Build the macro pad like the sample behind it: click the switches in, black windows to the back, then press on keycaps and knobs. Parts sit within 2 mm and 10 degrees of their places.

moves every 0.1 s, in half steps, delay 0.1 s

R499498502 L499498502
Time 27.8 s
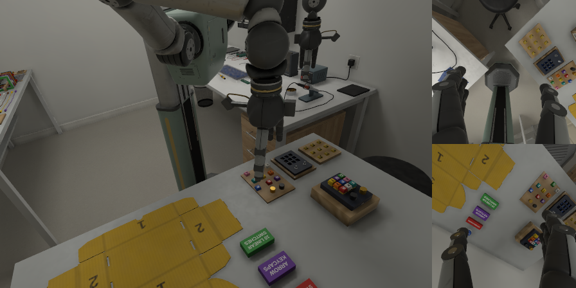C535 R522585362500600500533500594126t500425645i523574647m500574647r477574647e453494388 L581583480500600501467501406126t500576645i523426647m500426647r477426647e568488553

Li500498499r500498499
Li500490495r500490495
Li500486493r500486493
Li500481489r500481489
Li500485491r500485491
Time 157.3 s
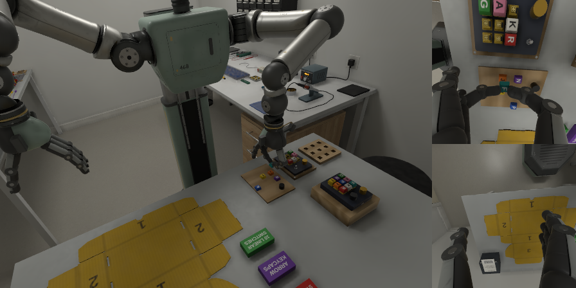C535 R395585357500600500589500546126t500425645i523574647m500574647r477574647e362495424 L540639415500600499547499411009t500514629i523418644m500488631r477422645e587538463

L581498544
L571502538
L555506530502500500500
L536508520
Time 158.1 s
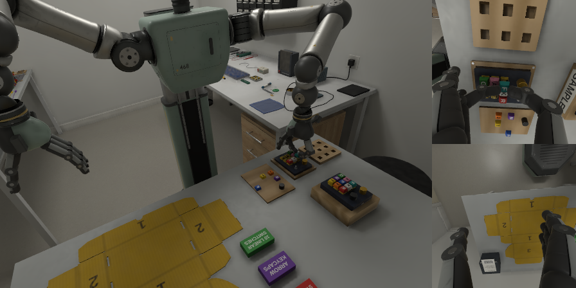C535 R395585357500600500589500546126t500425645i523574647m500574647r477574647e362495423 L562641426500600500546500411009t500514629i523418644m500488631r477422645e600538481

hold
hold
hold
L500502502
L500504500
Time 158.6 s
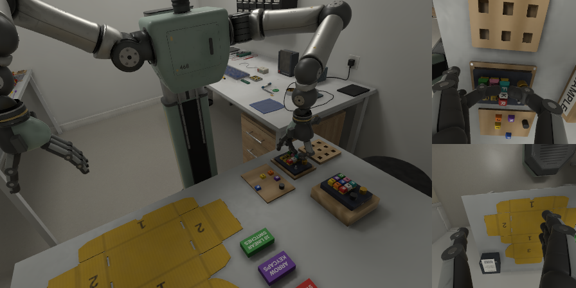C535 R395585357500600500589500546126t500425645i523574647m500574647r477574647e362495423 L563642426500600500546500411009t500514629i523418644m500488631r477422645e600538481

L500504502
L500504502
hold
hold
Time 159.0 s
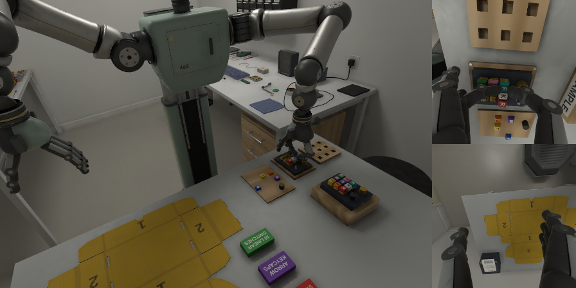C535 R395585357500600500589500546126t500425645i523574647m500574647r477574647e362495423 L562643426500600500546500411009t500514629i523418644m500488631r477422645e600539480

hold
L501498504
hold
hold
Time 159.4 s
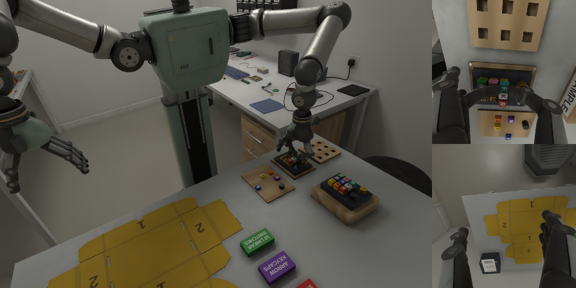C535 R395585357500600500589500546126t500425645i523574647m500574647r477574647e362495423 L563643426500600500546500411009t500514629i523418644m500488631r477422645e600539481

L500502502
hold
hold
hold
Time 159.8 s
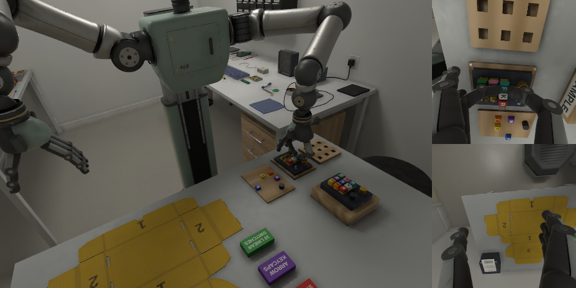C535 R394585357500600499589500546126t500425645i523574647m500574647r477574647e362495423 L563643426500600500546500411009t500514629i523418644m500488631r477422645e600539481

Lt500495497m500508496
Lt500498499m500503499
Lt500501500m500499500
hold
